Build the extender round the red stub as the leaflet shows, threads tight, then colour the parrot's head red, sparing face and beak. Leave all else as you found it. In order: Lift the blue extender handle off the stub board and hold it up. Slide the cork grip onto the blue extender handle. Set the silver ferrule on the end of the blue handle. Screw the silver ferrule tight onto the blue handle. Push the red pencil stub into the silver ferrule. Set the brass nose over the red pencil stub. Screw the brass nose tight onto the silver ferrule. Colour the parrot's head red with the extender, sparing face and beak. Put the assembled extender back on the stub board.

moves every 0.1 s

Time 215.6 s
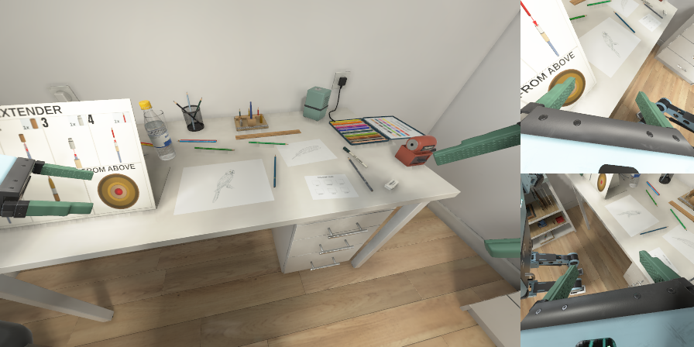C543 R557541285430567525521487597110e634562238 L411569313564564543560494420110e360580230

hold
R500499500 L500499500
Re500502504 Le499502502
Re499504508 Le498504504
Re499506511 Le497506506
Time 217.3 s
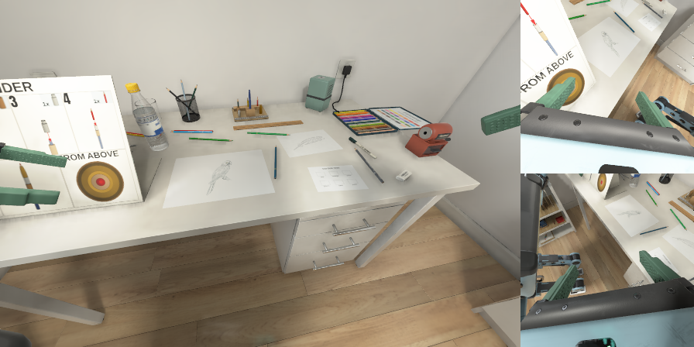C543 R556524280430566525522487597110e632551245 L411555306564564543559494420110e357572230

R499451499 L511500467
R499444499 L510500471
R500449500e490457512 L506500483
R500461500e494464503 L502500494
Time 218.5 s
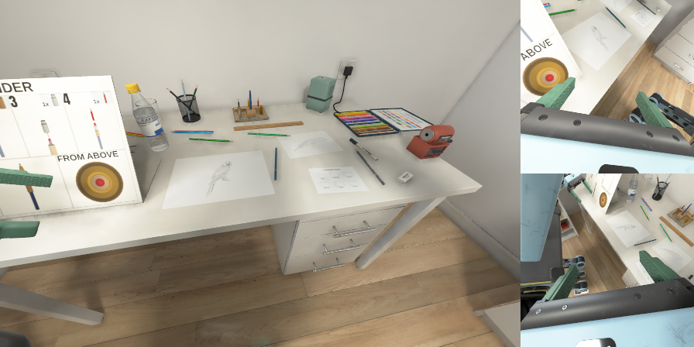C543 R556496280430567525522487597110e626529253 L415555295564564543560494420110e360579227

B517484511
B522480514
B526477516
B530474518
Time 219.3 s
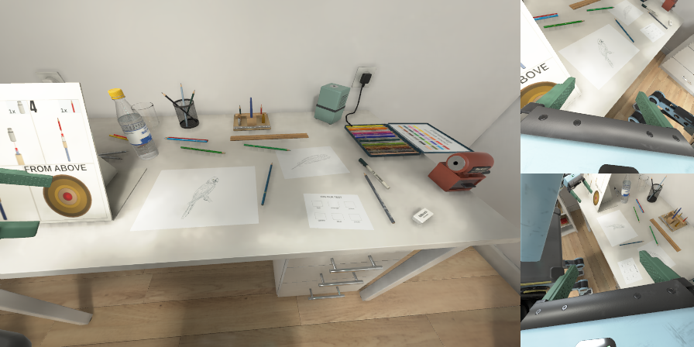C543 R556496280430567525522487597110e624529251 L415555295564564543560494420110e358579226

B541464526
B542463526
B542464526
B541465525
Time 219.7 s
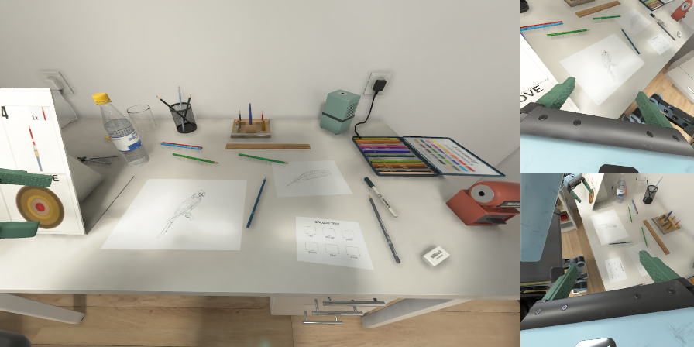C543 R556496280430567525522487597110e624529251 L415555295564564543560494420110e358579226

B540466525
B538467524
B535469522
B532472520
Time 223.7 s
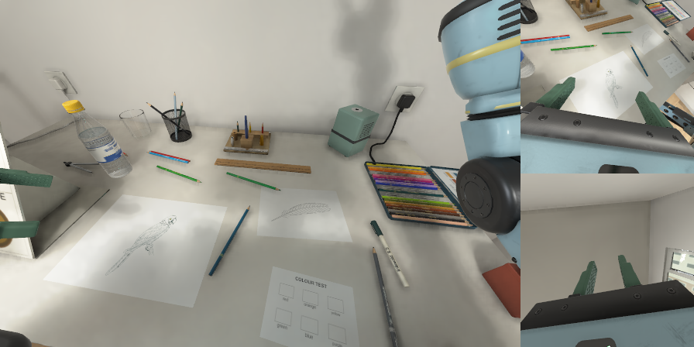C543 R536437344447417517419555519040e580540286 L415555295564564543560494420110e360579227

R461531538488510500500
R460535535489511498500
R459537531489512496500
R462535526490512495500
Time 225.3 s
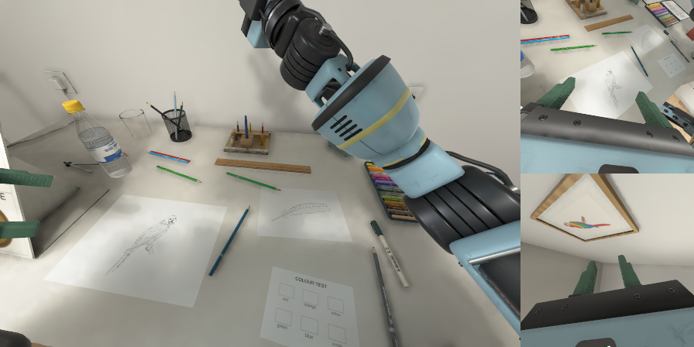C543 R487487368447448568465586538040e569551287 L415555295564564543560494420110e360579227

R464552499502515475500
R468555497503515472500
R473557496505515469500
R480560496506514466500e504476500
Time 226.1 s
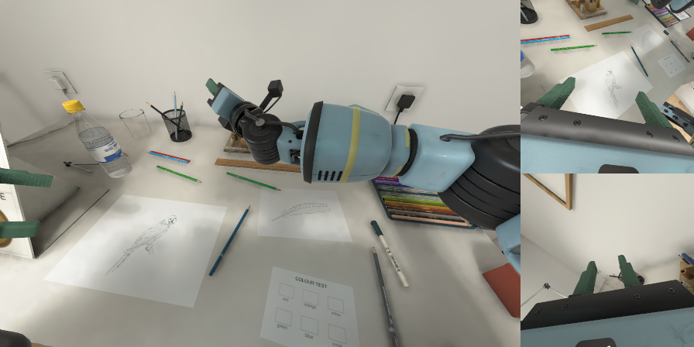C543 R474539366448487585565558548040e571536287 L415555295564564543560494420110e360579227

R524558507507510462500e502481498
R532554509506509464500e505483497
R536548512505508467500e504485497
R532540514503506474500e499491499
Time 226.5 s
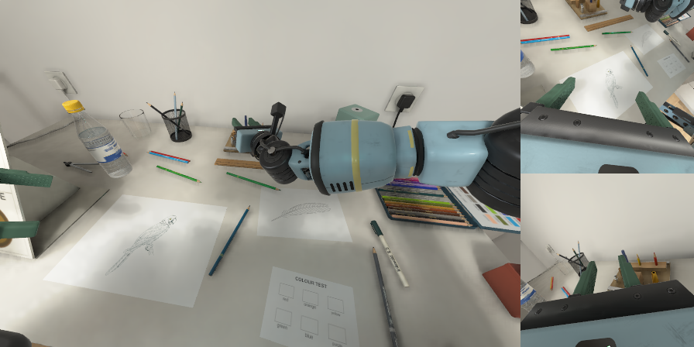C543 R489562371458504591590512541040e573529286 L415555295564564543560494420110e360579227

R524532516501504481500
R509522518500502490500
R497516519
R494509512
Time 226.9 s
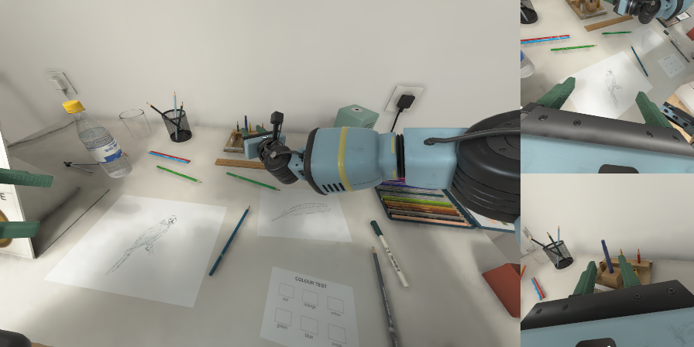C543 R492571379461509592592500539040e570531287 L415555295564564543560494420110e360579227

hold
hold
hold
hold
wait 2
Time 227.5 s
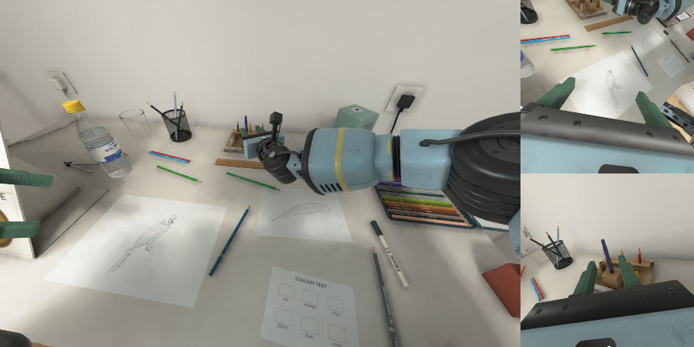C543 R492571379461509592592500539040e569532287 L415555295564564543560494420110e360579227

R497507507500500500486
R494514515
R493515517
R494511516
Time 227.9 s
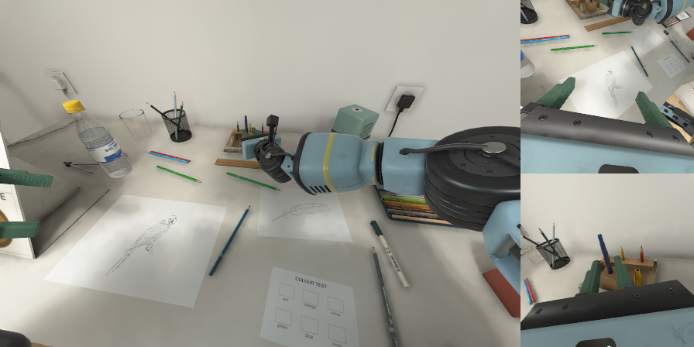C543 R490575384461509592592500539026e564538288 L415555295564564543560494420110e360579227

R494509515
R493508514
R496505509
hold
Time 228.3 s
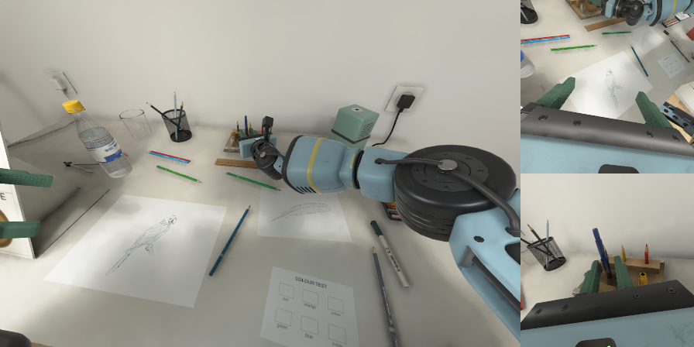C543 R487579390461509592592500539026e558543288 L415555295564564543560494420110e360579227

hold
hold
R500500500500501500474
hold
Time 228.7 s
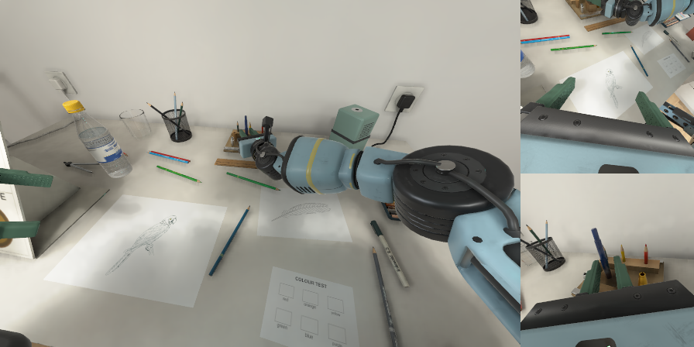C543 R487578390462509592592500538017e558543288 L415555295564564543560494420110e360579227

hold
hold
R500498500
R500490500
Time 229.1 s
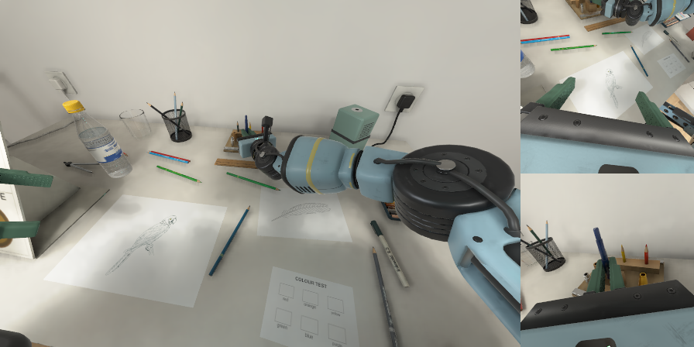C543 R487578390462509592592500538010e558543288 L415555295564564543560494420110e360579227

R500481500
R500476500
R501475499e503478499
R509478494e512475498
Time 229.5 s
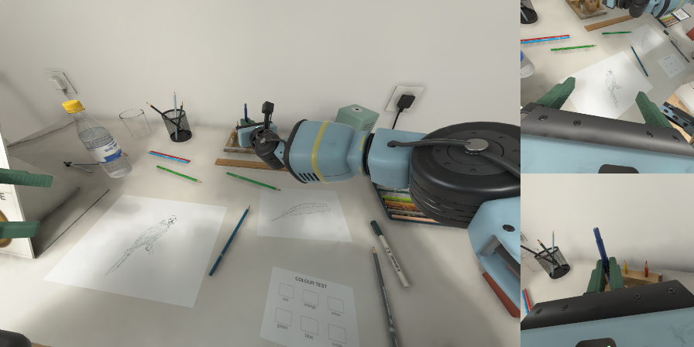C543 R488567389462509592592500538010e559536288 L415555295564564543560494420110e360579227

R520482487500502500500
R535489479500504500500
R546494472500506500500
R551497469500506500500
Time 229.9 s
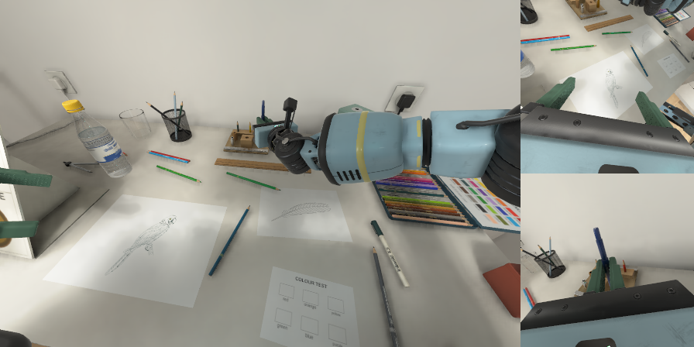C543 R504563379468509594595500532010e574525285 L415554295564564543560494420110e360579227

R551498468500506500500
R549498469500506500500e548495483
R546498472500506499500e543499483
R534499480500505500500e531500487
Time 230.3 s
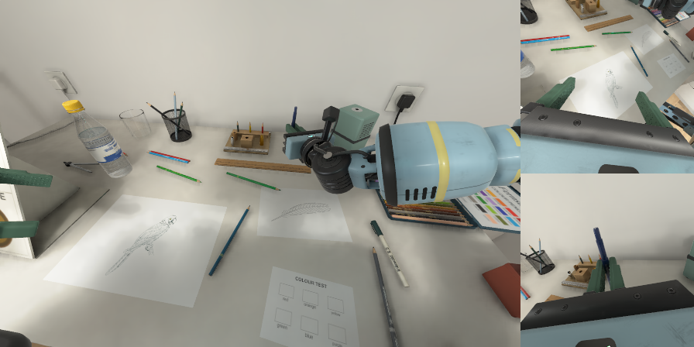C543 R524562366476509597597500524010e594522278 L415555295564564543560494420110e360579227

R521500487e516498491
R510501494500501500500e507500496
hold
hold
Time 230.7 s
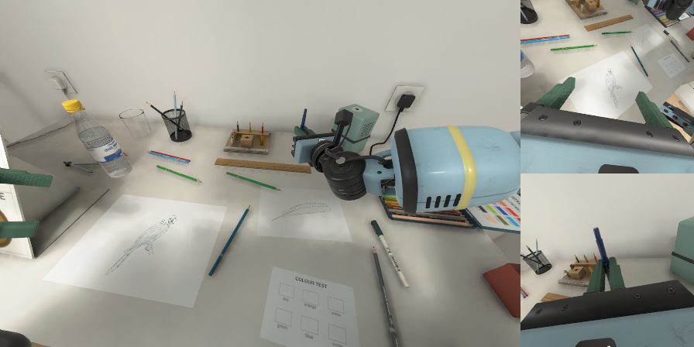C543 R528562363478509597598501522010e599522275 L415555295564564543560494420110e360579227

hold
hold
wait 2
L500500500500500500460
L500500500500500500460
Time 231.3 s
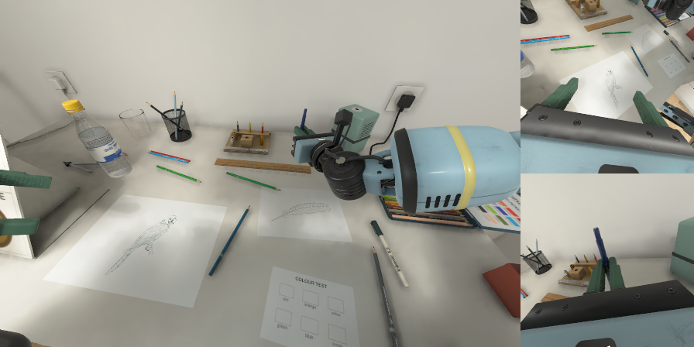C543 R528562363478509597598501522010e599522275 L415555295564564543560494420093e360579227

L500500500500500500460
L500500500500500500460
L500500500500500500461
hold
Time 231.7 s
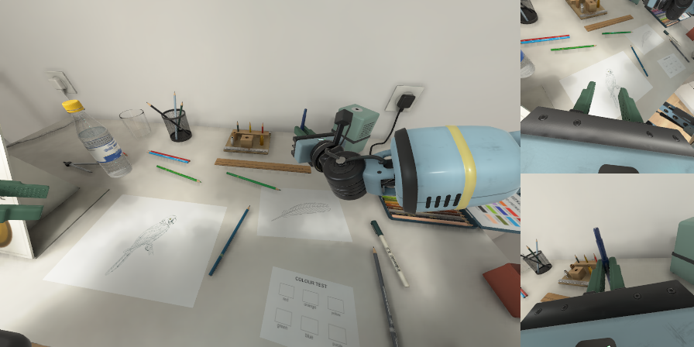C543 R528562363478509597597501522010e599522275 L415555295564564543560494420035e360579227

hold
hold
L504499502500500497500
L511496505501501493500
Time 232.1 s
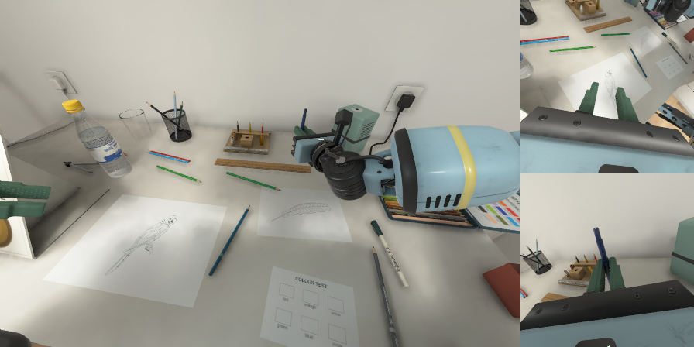C543 R528562363478509597598501522010e599522275 L416554295566562543559492420032e360579227

L523489511501502485500
L535480518500503476500
L543471523499503470500
L546464525496504467500
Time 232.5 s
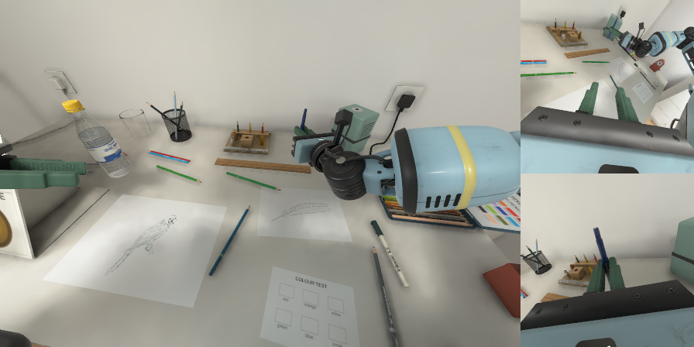C543 R528562363478509597598501522010e599522275 L432544303586535538549471417032e361580232

L543460526493504469500
L538459526491504473500e500483533
L533461524490504477500e503483535
L529465522489504482500e505483535
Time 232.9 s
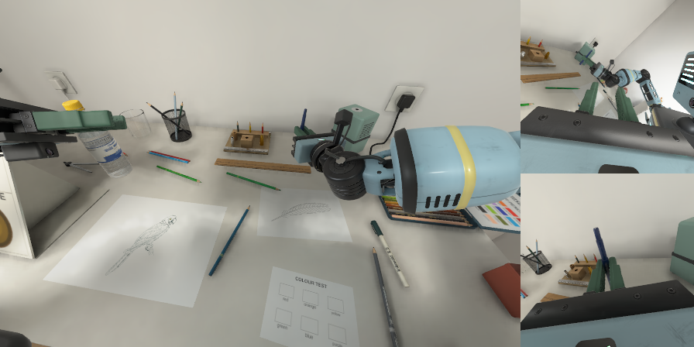C543 R528562363478509597598501522010e599522275 L448528314596505529527445421032e361573246

R500500500 L526468521489503486500e510487537
L524470522488503489500e520498543
L527470526485502491500e531502552
L530470530483501493500e532493551
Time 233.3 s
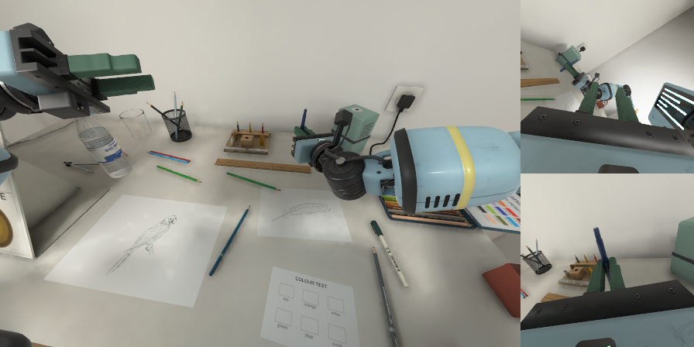C543 R528562363478509597598501522010e599522275 L460515325597496525514426434032e369570265

L532471534481499497500e528477547
L531474539479496500500
L530481546478491504500
L528490552478487508500
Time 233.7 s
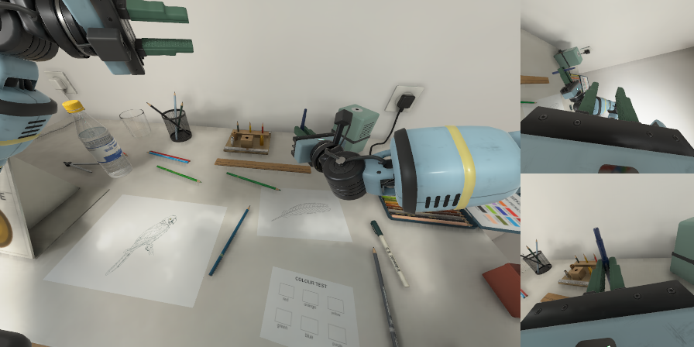C543 R528562363478509597598501522010e599522275 L474505343594507532520410461032e382557283

L522503557480482512500
L516517559483478516500
L508529558489476520500
L501538553495478523500
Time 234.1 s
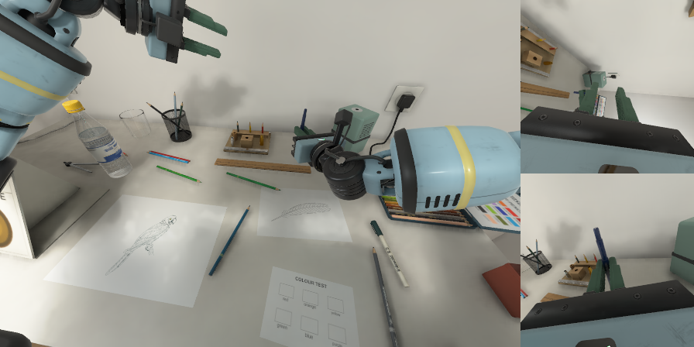C543 R528562363478509597598501522010e599522275 L480514368575538554550414491032e394541294

L496546547501481525500
L494552541504485527500
L493556534507490529500
L492558528508495530500
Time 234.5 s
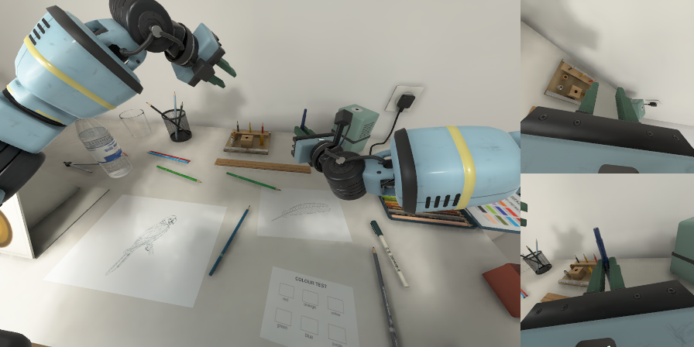C543 R528562363478509597598501522010e599522275 L478537384544558569581441497032e403538298

L492559521509500530500
L493561515509505531500
L495563510508509531500e505512502
L495559506506510529500
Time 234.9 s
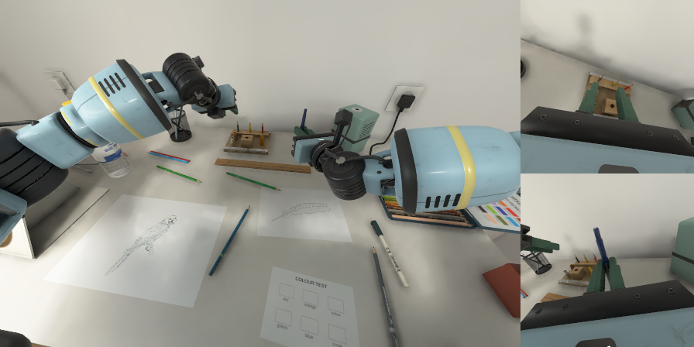C543 R528562363478509597598501522010e599522275 L476563390522563574598484484032e407543299

L496548504504508521500
L499533505502505511500
L500517504
L501506501
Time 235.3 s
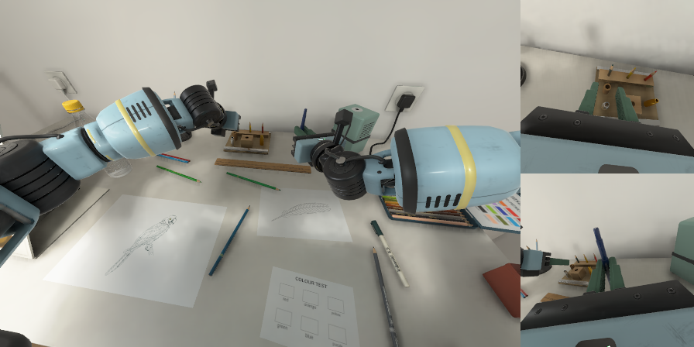C543 R528562363478509597598501522010e599522275 L475576392517564575598500478032e408547300

L500500500500500500500
hold
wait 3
L502506505500500500491
L504513510
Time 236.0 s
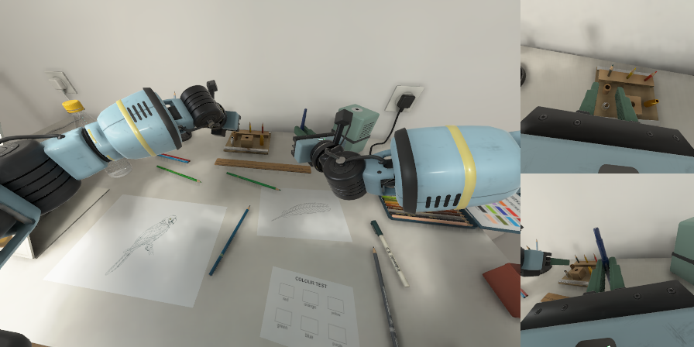C543 R528562363478509597598501522010e599522275 L476576393517564575597500478024e409548300

L504517511
L503516509
L502515508
L501514507
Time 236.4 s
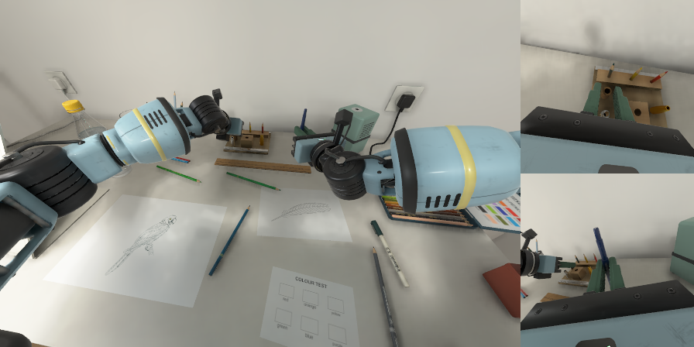C543 R528562363478509597598501522010e599522275 L477583397517564575598500478023e414551301

L501509503
L500503501
hold
hold
L500500500500500500477
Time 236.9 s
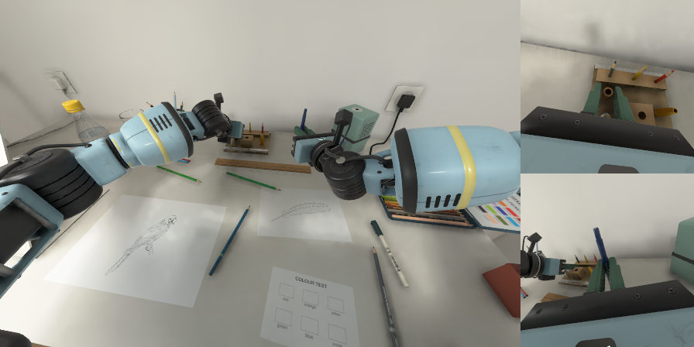C543 R528562363478509597597501522010e599522275 L477586398517564575597500478023e415552301

hold
hold
hold
L500498500
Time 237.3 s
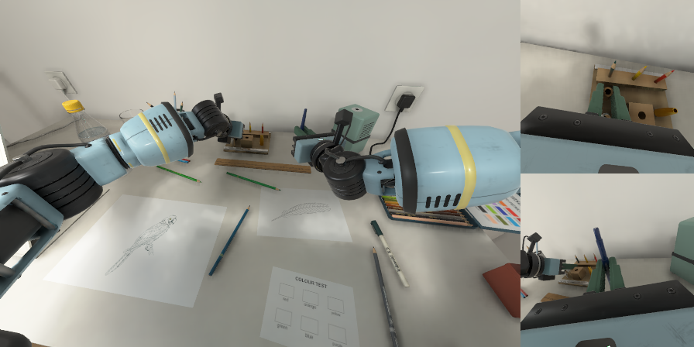C543 R528562363478509597597501522010e599522275 L477586398517564575597500478015e415552301

L500490500
L501481499500501500500
L507474494499505500500
L515471488497510501500
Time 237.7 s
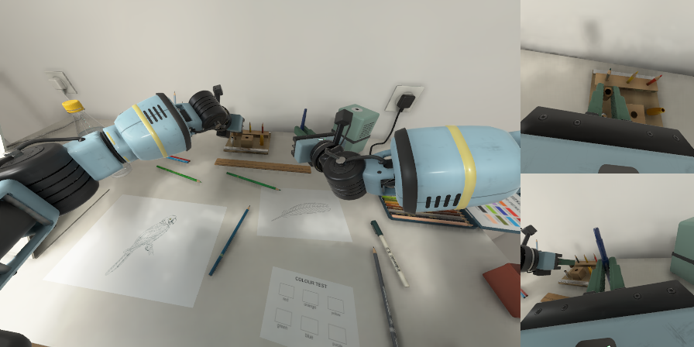C543 R528562363478509597597501522010e599522275 L479579397519565574597500475015e414549301

L525469479496517502500e499480501
L535469471496524502500
L538468468496527502500
L539468468496527501500
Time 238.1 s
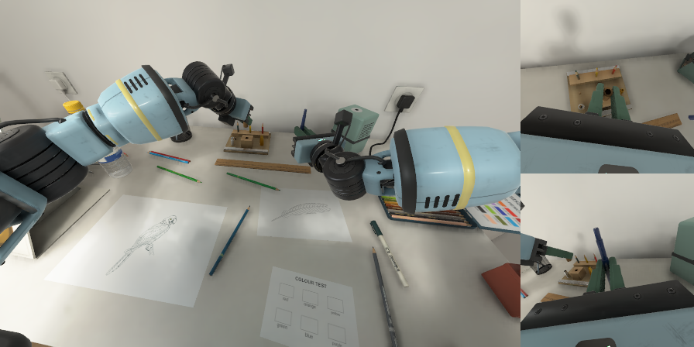C543 R528562363478509597598501522010e599522275 L492565386539569561584501445015e414542302

L539466467498528500500
L539467466499528499500
L539467467500528498500
L537466468501527497500
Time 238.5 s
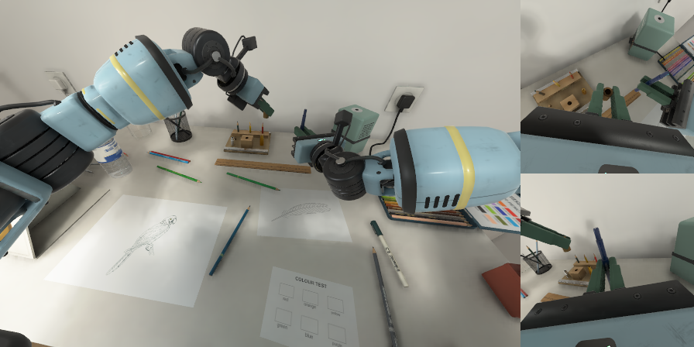C543 R528562363478509597598501522010e599522275 L509550371560570539554500416015e420537303

L534469470502525496500
L530473473502522496500
L521481481501515497500
L511489490501508498500
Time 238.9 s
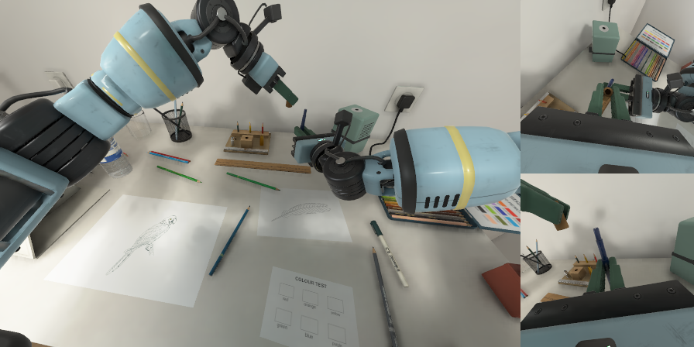C543 R528562363478509597598501522010e599522275 L521539360573566519525500403015e427535304

L504496496
L501499499500501499500
hold
hold
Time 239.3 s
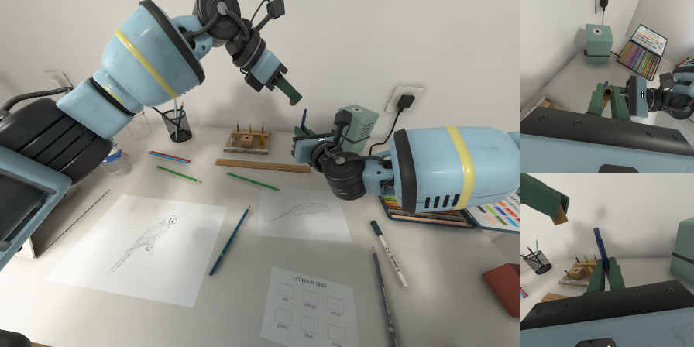C543 R528562363478509597597501522010e599522275 L522538359575564517522500402015e428535304

hold
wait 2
L509501502
L517501504
L520502504
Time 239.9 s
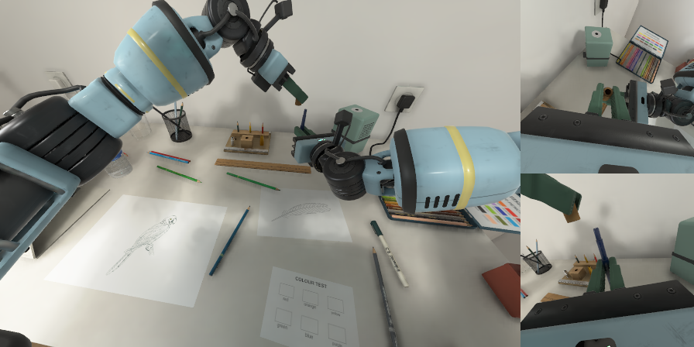C543 R528562363478509597598501522010e599522275 L527538360575565517522500402015e432534304

L518503504
L512504502
L505505501
L501507501
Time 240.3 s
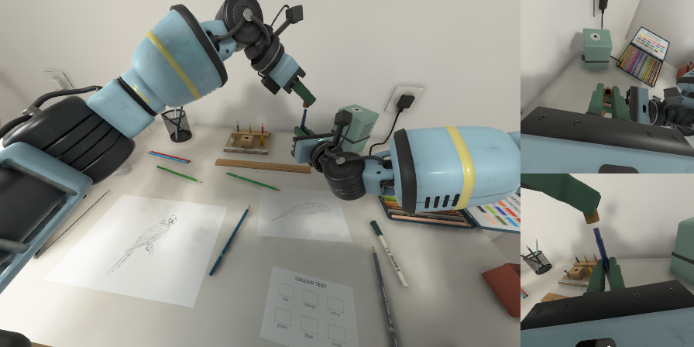C543 R528562363478509597597501522010e599522275 L531540360575565517522500402015e437534304

L500509500
L500513500
L500516500
L500518500
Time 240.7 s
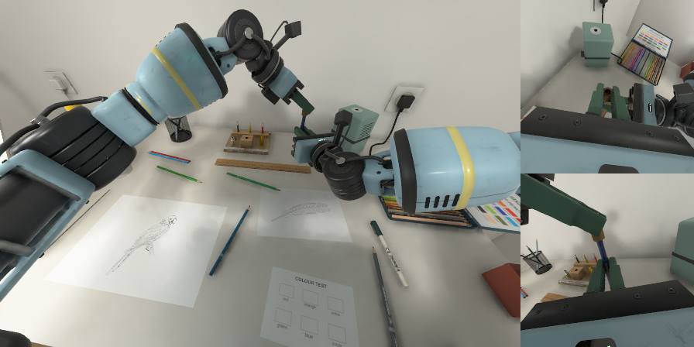C543 R528562363478509597597501522010e599522275 L531546360575565517522500402015e436537304

L499518500
L499516500
L500513500
L500507500
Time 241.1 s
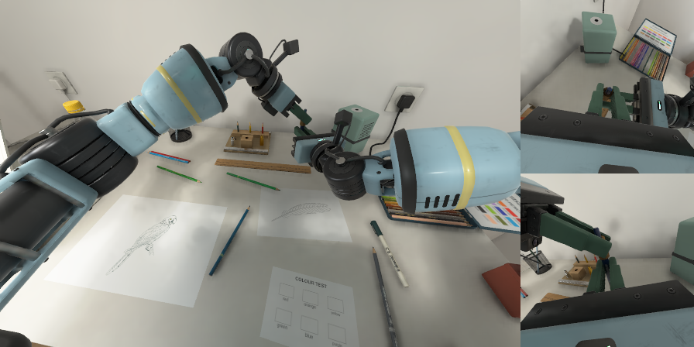C543 R528562363478509597597500522010e599522275 L531552360575564517522500402015e434542304

hold
hold
L500501500
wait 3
L500500500500500501517
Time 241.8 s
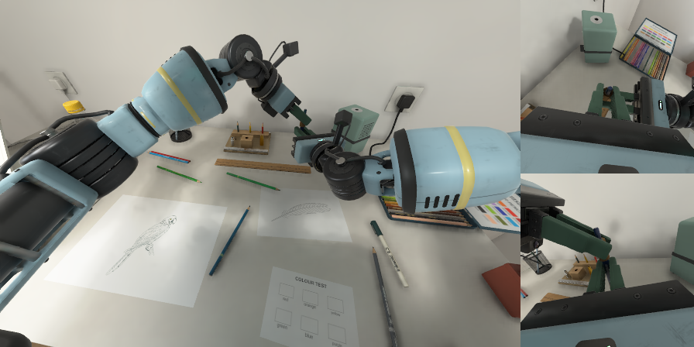C543 R528562363478509597597501522010e599522275 L531553360575564517522500402015e434542304

hold
L500499500500500500500
L500500500
L498497499
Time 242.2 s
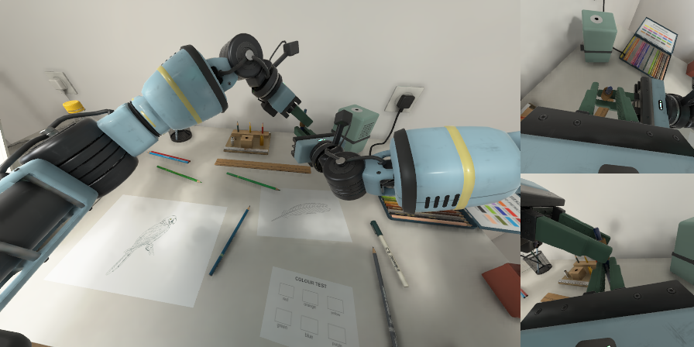C543 R528562363478509597597501522010e599522275 L531553360574565517522500402032e434542304

L494491498
L490486498
L488485497
L484488500499496501500
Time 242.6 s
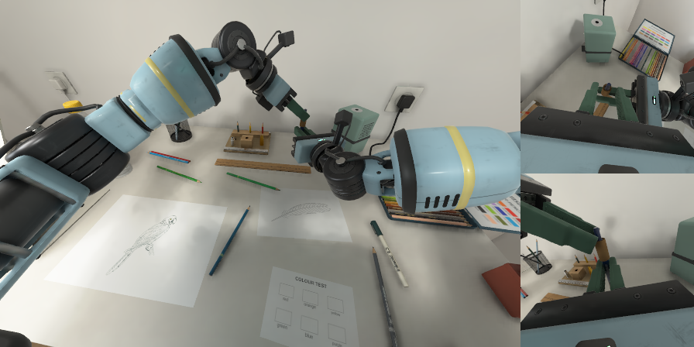C543 R528562363478509597597501522010e599522275 L527548360574565517522500403032e431540304

L477494504498490503500
L468506510497481504500
L459519517497471506500
L454527521497465506500
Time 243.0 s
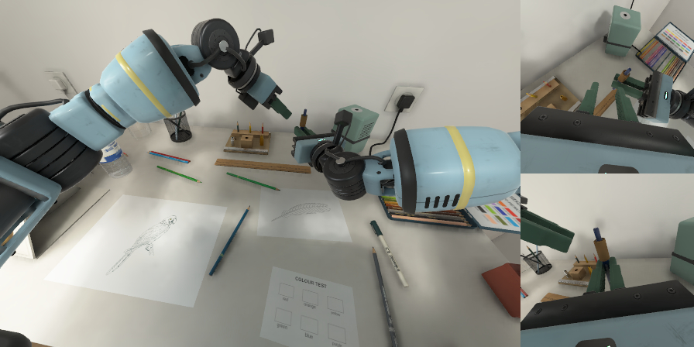C543 R528562363478509597597501522010e599522275 L514550364563570534549499413032e420538303

L453528522498463504500
L453527522500463502500
L452527521502462501500
L453526520504463499500
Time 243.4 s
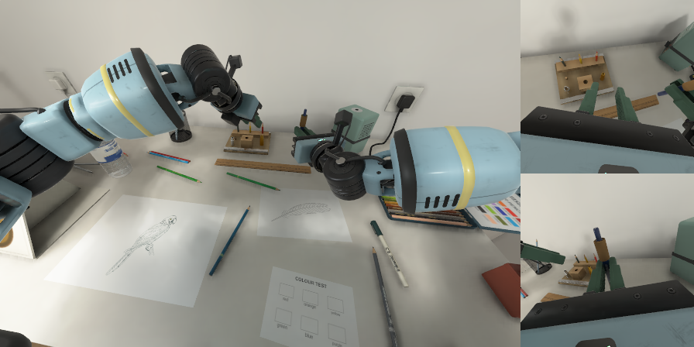C543 R528562363478509597597501522010e599522275 L493562374532572561588501452032e411539301

L452526520507463498500e490509497
L460525519507469498500
L474522515505480498500
L488517510503490499500
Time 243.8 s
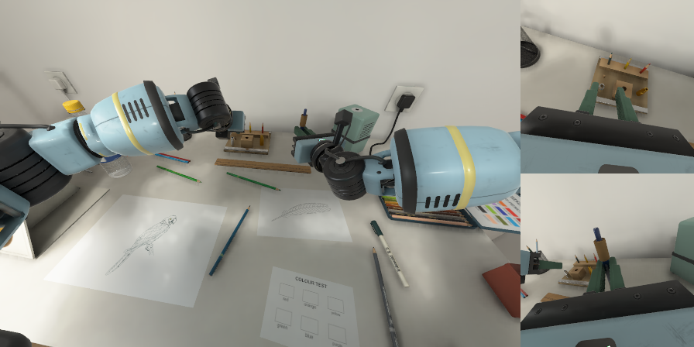C543 R528562363478509597598501522010e599522275 L477573382505565576600500494032e408543300

hold
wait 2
L500500500
hold
hold
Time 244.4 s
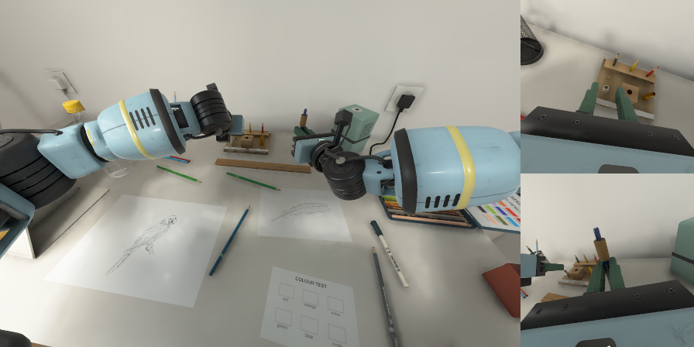C543 R528562363478509597597501522010e599522275 L475575383502564576600500497032e409545300

hold
L500509504500500500489
L501518509
L501520510
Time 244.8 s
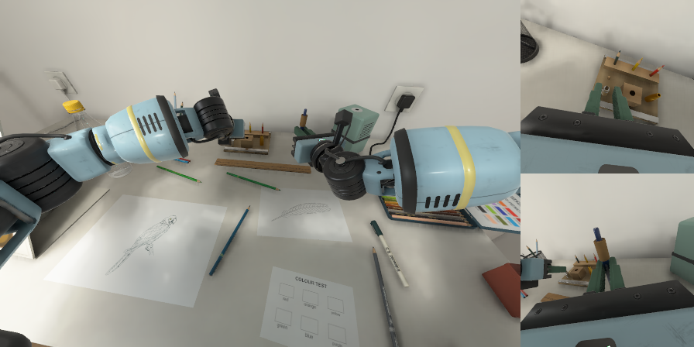C543 R528562363478509597598501522010e599522275 L476580385502565576600500497021e410547300

L500517509
L500516508
L500515507
L500509504
